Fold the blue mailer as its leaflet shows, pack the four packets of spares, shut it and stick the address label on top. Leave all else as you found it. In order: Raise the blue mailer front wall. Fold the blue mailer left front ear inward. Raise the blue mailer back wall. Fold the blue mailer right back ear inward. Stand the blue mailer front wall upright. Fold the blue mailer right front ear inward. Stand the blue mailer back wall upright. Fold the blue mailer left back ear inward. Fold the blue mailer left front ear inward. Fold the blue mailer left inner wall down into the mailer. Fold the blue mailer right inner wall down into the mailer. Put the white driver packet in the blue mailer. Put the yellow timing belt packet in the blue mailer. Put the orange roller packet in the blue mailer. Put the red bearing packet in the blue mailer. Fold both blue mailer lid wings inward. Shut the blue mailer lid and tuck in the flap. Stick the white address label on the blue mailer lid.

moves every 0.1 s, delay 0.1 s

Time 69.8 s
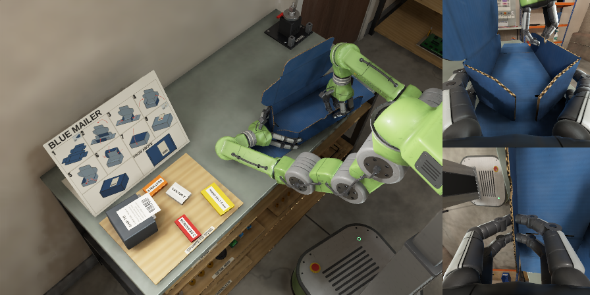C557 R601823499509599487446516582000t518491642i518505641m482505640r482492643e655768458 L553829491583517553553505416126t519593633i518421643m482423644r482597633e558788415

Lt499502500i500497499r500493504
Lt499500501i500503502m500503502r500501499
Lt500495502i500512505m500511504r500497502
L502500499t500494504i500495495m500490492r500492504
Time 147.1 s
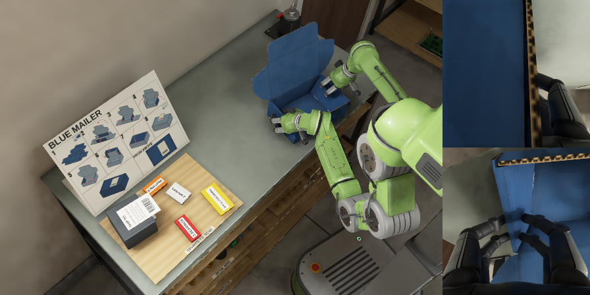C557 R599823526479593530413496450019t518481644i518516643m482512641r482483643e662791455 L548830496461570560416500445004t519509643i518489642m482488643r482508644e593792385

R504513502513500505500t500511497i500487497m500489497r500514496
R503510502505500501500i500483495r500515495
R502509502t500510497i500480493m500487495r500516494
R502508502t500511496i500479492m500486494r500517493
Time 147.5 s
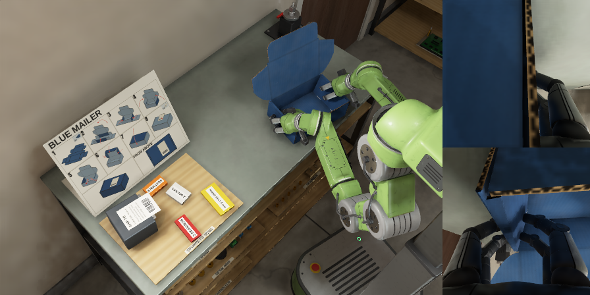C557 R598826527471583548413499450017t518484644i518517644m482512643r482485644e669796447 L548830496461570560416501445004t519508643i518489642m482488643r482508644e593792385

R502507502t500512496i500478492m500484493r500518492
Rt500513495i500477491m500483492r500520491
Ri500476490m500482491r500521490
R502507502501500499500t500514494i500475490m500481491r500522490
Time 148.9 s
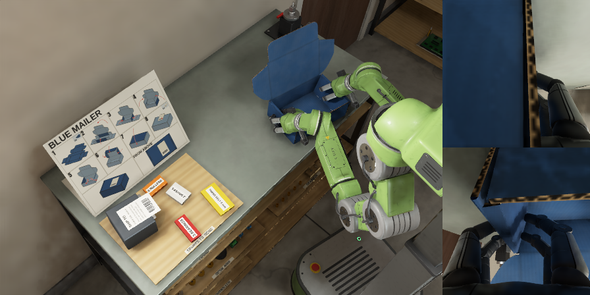C557 R599827528472583549413500450023t518482644i518521644m482515643r482483644e670796446 L548830496461570560416500445004t519508643i518489642m482488643r482508644e593792385

hold
Ri500498500
Rt500500502i500505502m500506503r500500502
hold
R502502501i500504502r500501502
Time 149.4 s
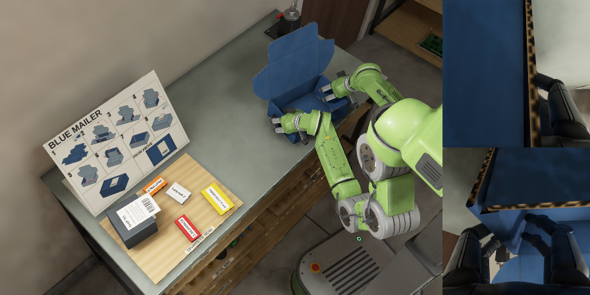C557 R599828528472583549413500450027t518481645i518524645m482518645r482482645e670796446 L548830496461570560416501445004t519508643i518489642m482488643r482508644e593792385

Rt500503501i500502501r500503501
Rt500504500r500504500
Rt500504500r500505500
Rt500505500r500505500
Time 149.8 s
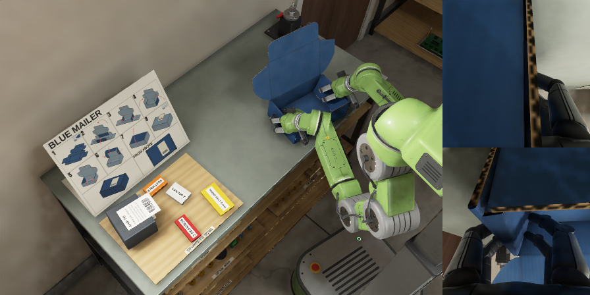C557 R599828528472583549413500450028t518484646i518528647m482521646r482484646e670796446 L548830496461570560416501445004t519508643i518489642m482488643r482508644e593792385

Rr500505500
Rt500504498i500492498m500493498r500506497
Rt500512494i500478493m500480493r500518491
Rt500519489i500467486m500469485r500529483
Rt500521489i500468486m500469485r500531482
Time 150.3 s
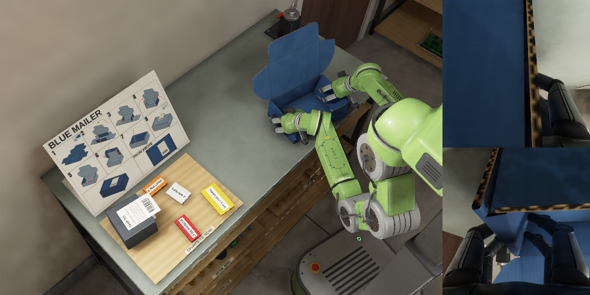C557 R599828528472583549413500450022t518487646i518525646m482519646r482488646e670796446 L548830496461570560416500446004t519509643i518489642m482488643r482508644e593792385

Ri500470487
R499498499i500481492m500476488
R498497498t500516491i500485493m500480490r500525485
R498496498
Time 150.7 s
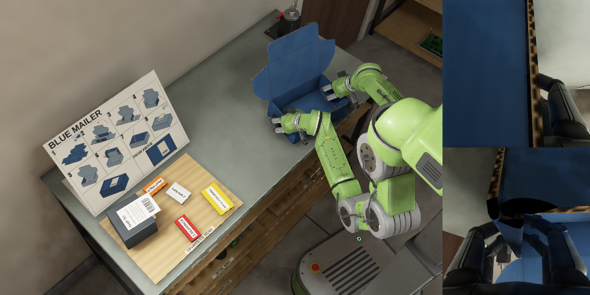C557 R600828528473583549413501450004t518491644i518511641m482512643r482492644e670796446 L548830496462570560416500446004t519509643i518489642m482488643r482508644e593792385

hold
hold
hold
R497501498509500507500t500511495i500490496m500485494r500519490
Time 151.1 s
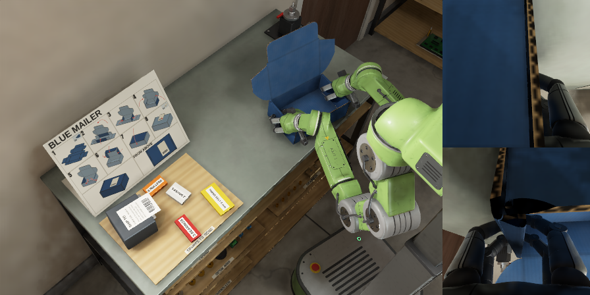C557 R600828528473583549413501450004t518491644i518511641m482512643r482492644e670796446 L548830496462570560416501446004t519509643i518489642m482488643r482508644e593792385

R497503498518500512500t500508496i500494498m500490496r500514493
R498506497517499510500t500505498i500498500m500493498r500511495
R498507497510499506500t500504499i500500501m500495498r500509496
R497510497505499504500t500503500i500501501m500497499r500508497
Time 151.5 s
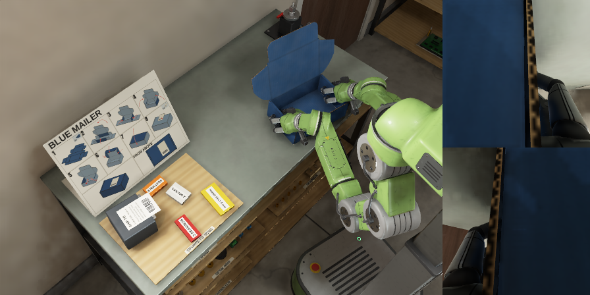C557 R599829529464569563413501450005t518491644i518512642m482512644r482491645e677799439 L548830496461570560416500445004t519509643i518489642m482489643r482508644e593792385

R498512497t500502500i500501501m500498500r500507497
Rt500503499i500503501m500497499
R499511498r500507497
R499511498i500503501m500498499
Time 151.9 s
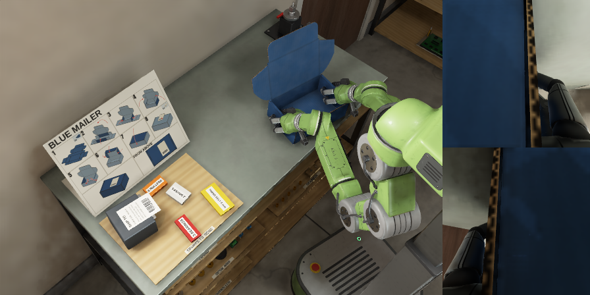C557 R599829528463568563414500449009t518489645i518513643m482512644r482490645e678799438 L548830496461570560416500445004t519509643i518489642m482489643r482508644e593792385

Rt501503499m500499499r500507497
Ri500502501
Rr500507498
R499506498t500507496i500495498m500493497r500513494 L502501500501501500500
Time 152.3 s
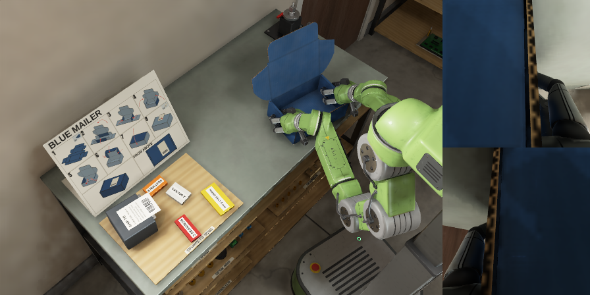C557 R599830528463568563414500449011t518488645i518516644m482512644r482489645e678799438 L548830496461570560416500445004t519509643i518489642m482489643r482508644e593792385

R500497498501500501500t500515493i500484493m500483492r500523488 L502495499
R502491496501501501500t500519490i500478489m500478488r500528483 L504490497501501500500
R507489491502502501500i500483492m500477488r500527484 L508489495
R510492489t500516491r500526485 L510493494501502500500
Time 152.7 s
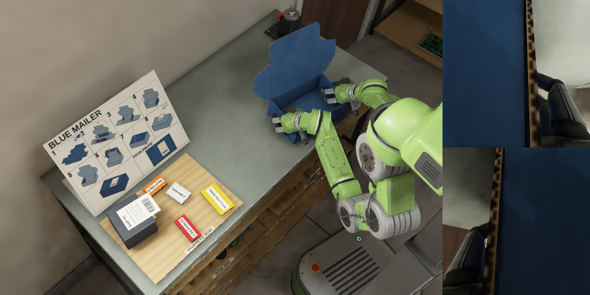C557 R600828528464569563413500450004t518491644i518511642m482511643r482492644e679799438 L548828495461570560416500446004t519509643i518489642m482488643r482508644e593792384

R507496492501501501500m500477488 L508496496
hold
R499499499
hold
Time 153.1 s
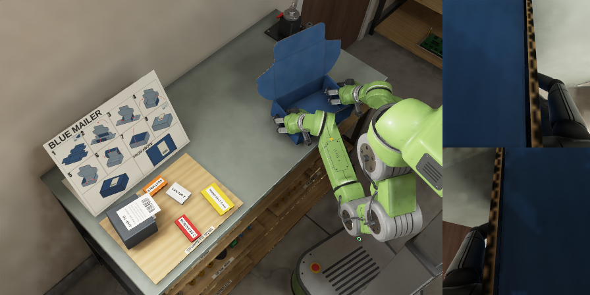C557 R602826525465568564413501451004t518491644i518511642m482511643r482492644e681798436 L551827494462570561415500447004t519509643i518489642m482488643r482508644e594792382

B501503502
R499499498 B506512508
L501499499 B512527516
B517539524
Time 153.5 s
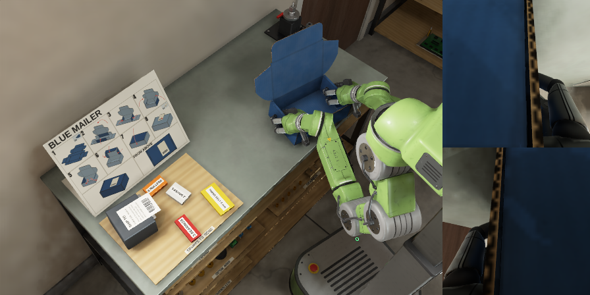C557 R598826525463568563413500450004t518491644i518511642m482511643r482492644e679798436 L547826493461570560416500446004t519509643i518489642m482488643r482508644e592792381

B519544527
B517539524
B512527516
hold
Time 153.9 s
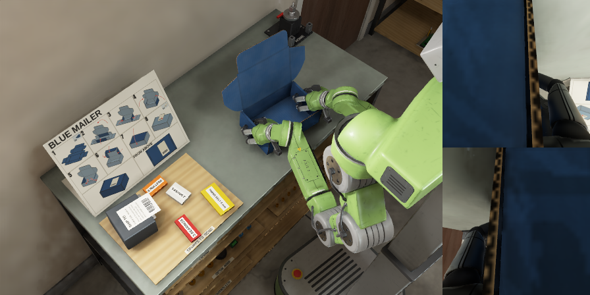C557 R568827518460569561417502444004t518491644i518511642m482511643r482492644e659798435 L519828482458570557420501440004t519509643i518489642m482488643r482508644e576792375

hold
hold
hold
hold
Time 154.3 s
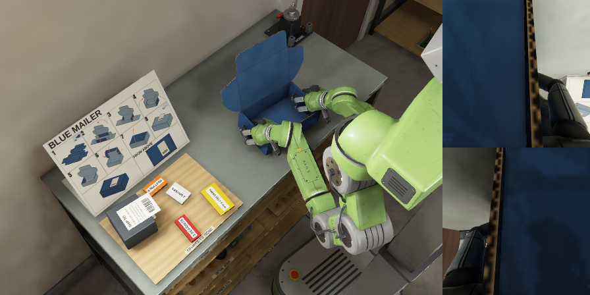C557 R570826518459568561417500444004t518491644i518511642m482511643r482492644e656798435 L522826482456570557420500440004t519509643i518489642m482488643r482508644e573792374

hold
hold
hold
hold
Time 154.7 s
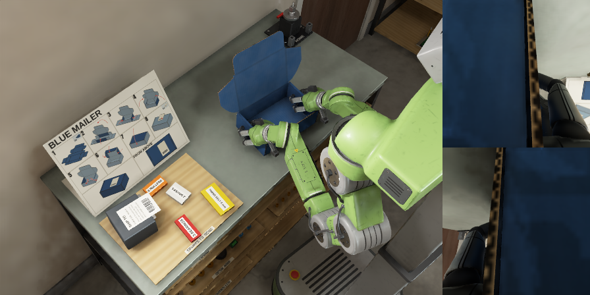C557 R568827518459568561417501444004t518491644i518511642m482511643r482492644e655798435 L519827482457570557420501440004t519509643i518489642m482488643r482508644e573792374

hold
R500503499 L503504501
R498508499t500512494i500488494m500482491r500520490 L501508500t500489494i500514493m500517491r500481490
Rt500504498i500496498m500494497r500507497 L500507500t500496498i500505498m500506498r500493497
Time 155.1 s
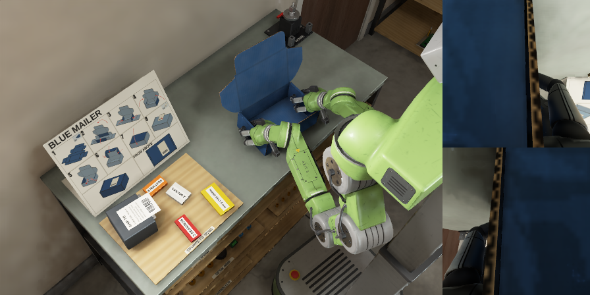C557 R569828518459568561417501444004t518491644i518511642m482511643r482492644e655798435 L520828482457570557420500440004t519509643i518489642m482488643r482508644e573792374

R498502498t500499500i500501500m500501500r500499500 Lt500501500i500499500m500499500r500501500
Rt500499500i500501500m500501500r500499500 Lt500501500i500499500m500499500
Rt500499500i500502500m500502500r500499500 Lt500501500i500498500m500498500r500501500
Rt500499499i500502500m500502500r500499499 Lt500501500i500498500m500498500r500501500
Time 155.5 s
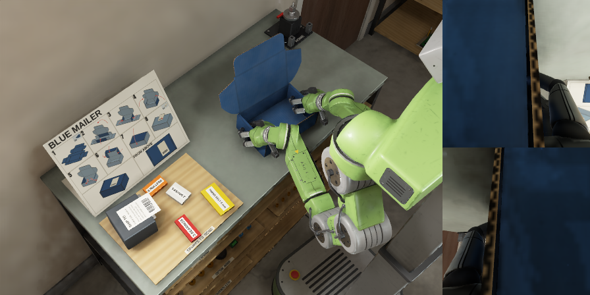C557 R568829518459568561417500443008t518488645i518512642m482513643r482489645e656798435 L520829482457570557420501440008t519511644i518488643m482487644r482511644e573792374

Rt500493500i500507501m500506501r500493500 Lt500506500i500494501m500494501r500506500
Rt500490501i500509503m500508502r500489501 Lt500509501i500492502m500493502r500511501
Rt500490501i500509503r500489501 Lt500510502i500493503m500494502r500511501
Rt500495501i500505503m500504502r500494501 Lt500506502m500496502r500507502
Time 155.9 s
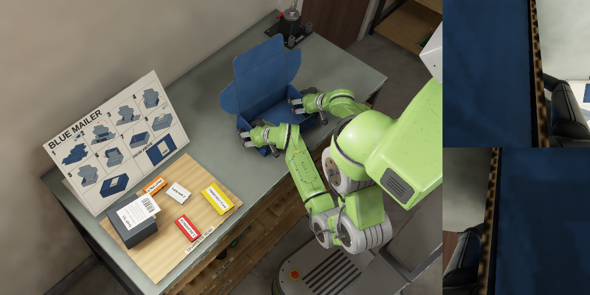C557 R568829517459568561418500443023t518480645i518519644m482519645r482481645e656798435 L520829482457570557420501440021t519519645i518481644m482481645r482518645e573792374

R501496499m500503502 L501496499i500497502m500497501
R501480499t500500501m500502501 L501479499m500498501
R502463500500499499500r500500501 L499460498t500501500i500498500m500497500r500501500
R507455503498492496500 L494449494498499499500i500498500
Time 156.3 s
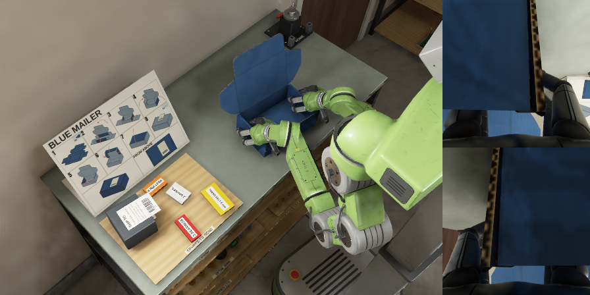C557 R568824517459568561418500443030t518477646i518523646m482523647r482477646e655798435 L520824482457570557420501440030t519523646i518477646m482478646r482523647e573791374

R513457506495484492500 L487449487496498496500t500503500i500497500m500497500r500503500
R518467508493477489500 L473466474492497492500t500504500i500496500m500496500r500504500
R520477509493473488500 L459486462489495489500t500503500
R520483510492472487500 L452497455487494487500t500505500i500494500m500494500r500506500
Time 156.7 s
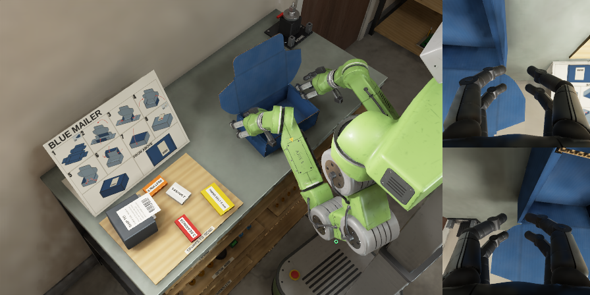C557 R574809519454577545434504425029t518477647i518523646m482523646r482477647e650795439 L512808474461577551422502437036t519526646i518474646m482474646r482526647e572787378

R520483510492472487500 L451499454486494487500t500503500i500497500m500497500r500503500
R520483510492472486500 L451499454486494487500t500507500i500493500m500493500r500507500
R520483509492472486500 L451499454486494487500t500503500i500497500m500497500r500503500
R520483510492471486500 L451498453486494487500t500507500i500493500m500493500r500507500
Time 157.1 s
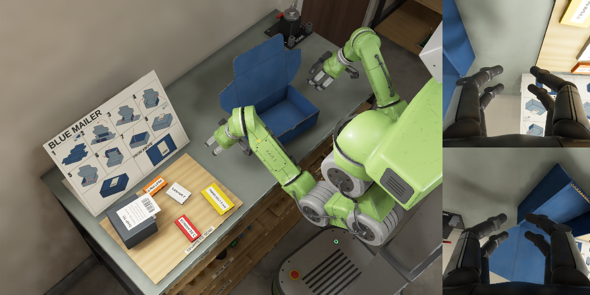C557 R582803522457588518469504405029t518477647i518523646m482523646r482477647e642788452 L492808455473591533428504431047t519532646i518469646m482469646r482531647e564781387

R519483511493471487500 L451498453486494488500t500502500i500497500m500497500r500503500
R514483515495471490500 L452499453486494488500t500507500i500492500m500493500r500508500
R506484520496470494500 L452500454486493488500t500502500i500497500m500497500r500503500
R495487527498469499500 L456508458487494489500t500507500i500493500m500493500r500507500
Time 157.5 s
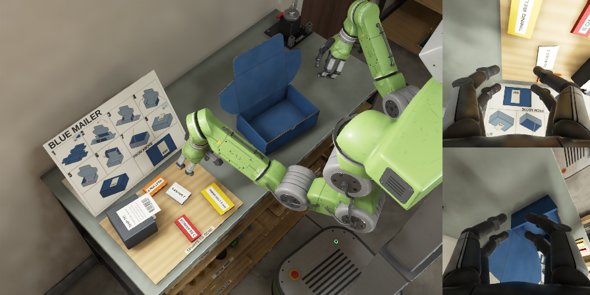C557 R588796527469595494511497401029t518477647i518523646m482523646r482477647e637773467 L472808436489599513434503425059t519537647i518463646m482463646r482537647e547771394

R487489533500470504500 L463518465489495491500t500505500i500495500m500494500r500505500
R484491535501471507500 L479529479493497495500t500505500r500505500
R486491531502474507500 L493533492
R492493519502484505500 L501524498
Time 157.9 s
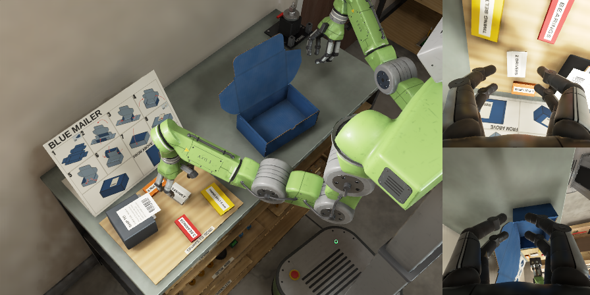C557 R582792540470593479552498415029t518477647i518523646m482523646r482477647e631760484 L460817424501600500439501421069t519543646i518458646m482457646r482543647e531766396

Re498479505 L503508499500500501500i500499500
hold
Re501483496
hold
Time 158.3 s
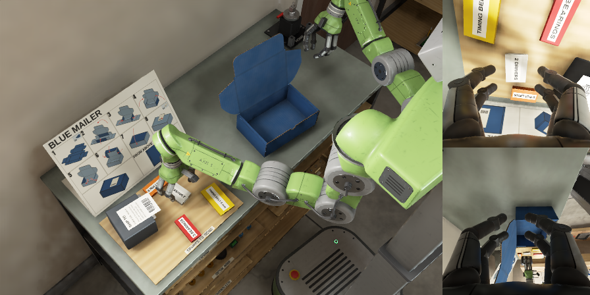C557 R581791544469593478560501420029t518477647i518523646m482523646r482477647e629757490 L460821424500600500439500421071t519543647i518457646m482457646r482543647e531769396

hold
R501501501 L500501501
Re501481498
hold
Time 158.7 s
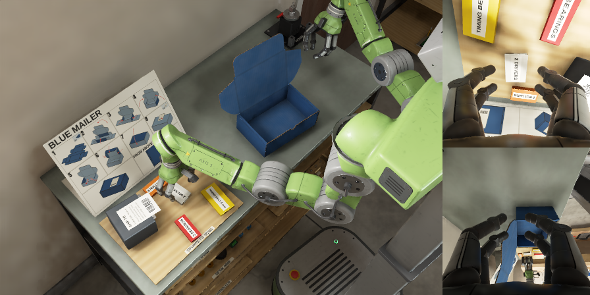C557 R581791544469593478560501420029t518477647i518523646m482523646r482477647e629757490 L460821424500600500439500421071t519543647i518457646m482457646r482543647e531769396

R501499499
hold
hold
L502514501500498500500
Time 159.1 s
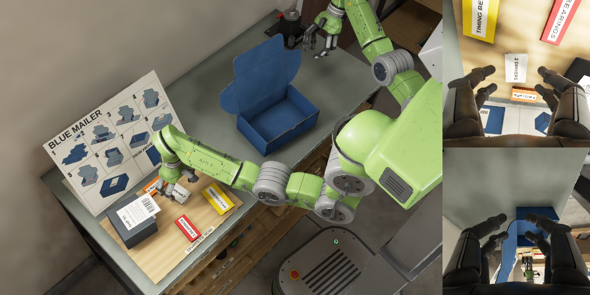C557 R581791544469593478559501420029t518477647i518523646m482523646r482477647e629757490 L460821424500600500439500421071t519543647i518457646m482457646r482543647e531769396

L504527503500496500500
L504528502
L502519500
L501510499
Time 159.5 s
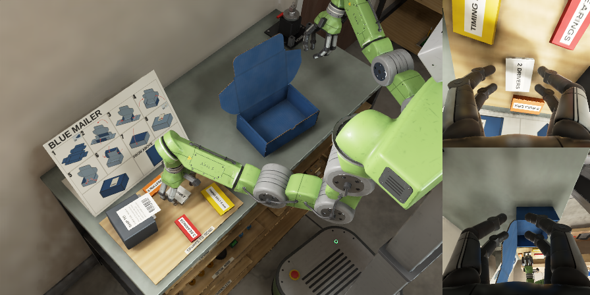C557 R581791544469593478559501420029t518477647i518523646m482523646r482477647e629757490 L461830425500600500442500419071t519544647i518457646m482457646r482543647e532773396

hold
hold
Lt500497500i500503500m500503500r500497500
Lt500491500i500509500m500509500r500492500
Lt500488500i500512500m500512500r500488500
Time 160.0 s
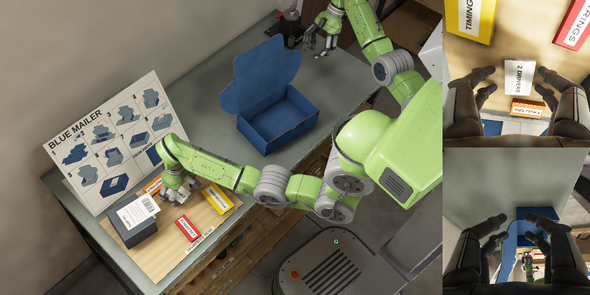C557 R581791544469593478559501420029t518477647i518523646m482523646r482477647e629757490 L461832425500600500442500419070t519543647i518457646m482457646r482543647e532774396

Lt500488500i500512500m500512500r500488500
Lt500497500i500504500m500504500r500495500
Lt500489498i500516497m500516497r500484497
Lt500481495i500527492m500527492r500473492
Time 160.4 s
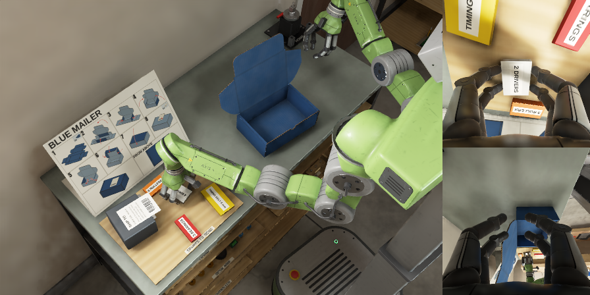C557 R581791544469593478559501420029t518477647i518523646m482523646r482477647e629757490 L461832425500600500442500419048t519532647i518468647m482468646r482532647e532774396

Lt500477492i500533488m500532488r500468488
Lt500480493i500529490m500528490r500471490
Lt500483495i500525492m500524493r500476492
Lt500486496i500522494m500521494r500479494
Lt500487496i500521494m500520494r500480494
Lt500488497i500519495m500519495r500482495
Lm500518495
hold
L502499499
hold
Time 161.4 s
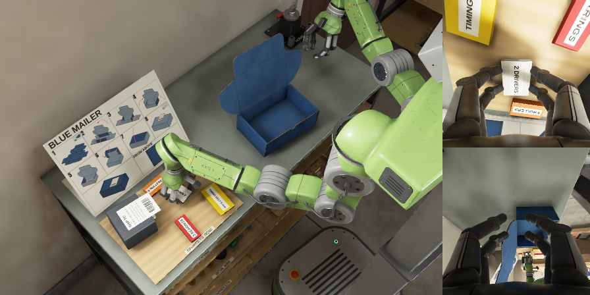C557 R581791544469593478559501420029t518477647i518523646m482523646r482477647e629757490 L461832425500600500442500419044t519530646i518470646m482470646r482530646e532774396

L502498499
L501498499
hold
hold
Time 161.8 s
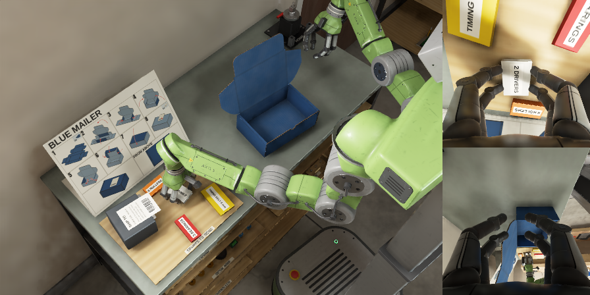C557 R581791544469593478559501420029t518477647i518523646m482523646r482477647e629757490 L461832425500600500442500419044t519530646i518470646m482470646r482530646e533774396

L501477499
L503455501500501500500
L513442509500507500500
L526447519500514500500
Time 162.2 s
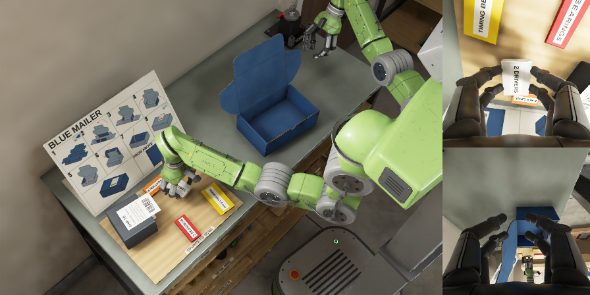C557 R581791544469593478559501420029t518477647i518523646m482523646r482477647e629757490 L462821425500600500441500419044t519530646i518470646m482471646r482530646e533771396

L541463532500522500500
L552481541500528499500
L558494545500531498500
L559498546500532499500
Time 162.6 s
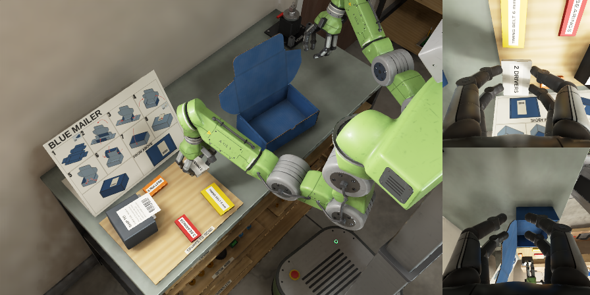C557 R581791544469593478559501420029t518477647i518523646m482523646r482477647e629757490 L479808439499600500418499443044t519530646i518470646m482470646r482530646e541765398

L559500546500532499500
L559500545500533499500e518504511
L559500545500533499500e515504513
L559500545500532499500
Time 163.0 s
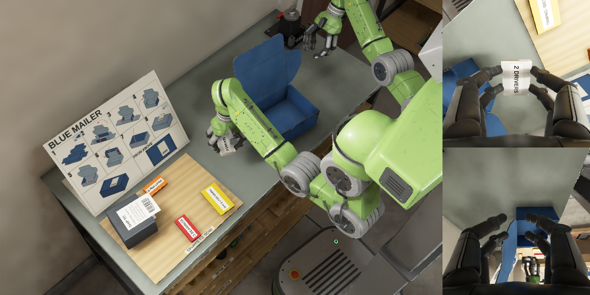C557 R581791544469593478559501420029t518477647i518523646m482523646r482477647e629757490 L503808458499600500401499485044t519530646i518470646m482470646r482530646e551766401

L559499546500532499500
L559500546500533498500
L559499545501533498500
L559499545501532499500
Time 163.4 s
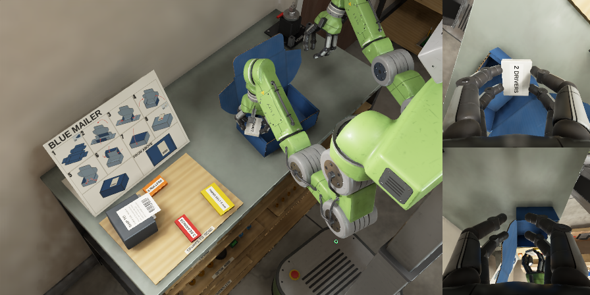C557 R581791544469593478559501420029t518477647i518523646m482523646r482477647e629757490 L526808477499600499405500530044t519530646i518470646m482470646r482530646e557766408

L559500545501532499500
L558503544501531499500
L553515541501529499500
L547530535501526499500
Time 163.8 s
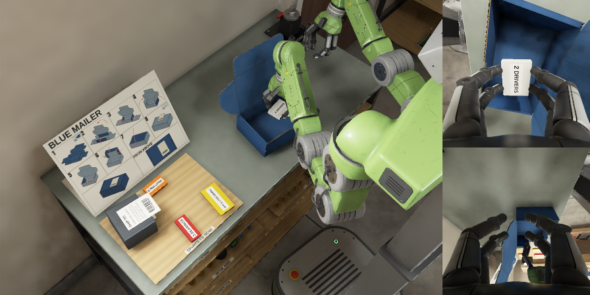C557 R581791544469593478559501420029t518477647i518523646m482523646r482477647e629757490 L550809495500600499427500568044t519530646i518470646m482470646r482530646e562766420

L530546521501516500500
L513553508502507500500
L502545500
L500530498
